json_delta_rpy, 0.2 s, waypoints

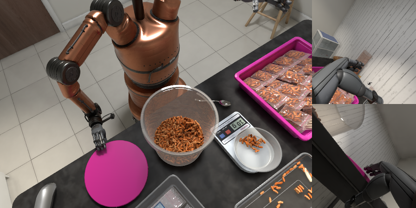R 425 -482 -8, 89 -15 -42, 41 -8 91, 81, tips 13 -11 103, 18 89 104, 4 89 106, -11 90 102. L 536 190 450, 91 -40 -3, -40 -91 0, 81, tips 13 10 103, 18 -89 104, 3 -89 105, -11 -90 102. Camera 834 -379 866, -45 20 -87, 54 84 -9

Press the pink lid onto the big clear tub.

{"right": {"position": {"x": 5.5, "y": 1.2, "z": -12.0}, "rotation": {"roll": 0.0, "pitch": -0.1, "yaw": 0.7}, "thumb": {"thumb_x": 0.0, "thumb_y": 0.6, "thumb_z": 0.6}, "index": {"index_x": 0.1, "index_y": -0.5, "index_z": 0.2}, "middle": {"middle_x": 0.0, "middle_y": 0.2, "middle_z": 0.0}, "ring": {"ring_x": 0.2, "ring_y": 0.3, "ring_z": -0.1}}, "left": {"position": {"x": -0.5, "y": -0.2, "z": 0.3}}}
